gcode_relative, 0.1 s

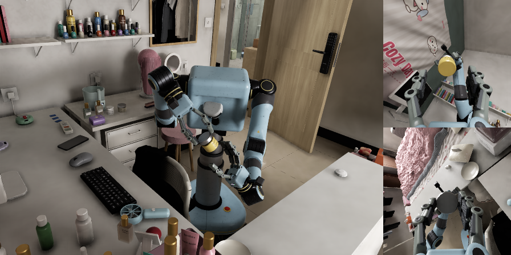R 701 -61 344, 32 65 -69, 19 -76 -63, 47. L 690 -5 278, 14 -61 78, -76 44 48, 79. Camera 1517 -65 762, -90 -4 -43, -7 100 5

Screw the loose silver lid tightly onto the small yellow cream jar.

T1 G91 G1 X-0.2 Y-0.1 Z0.4 A0.0 B0.0 C0.0 S37.0
T2 G91 G1 X1.4 Y-5.8 Z6.7 A0.0 B0.0 C0.0 S68.8
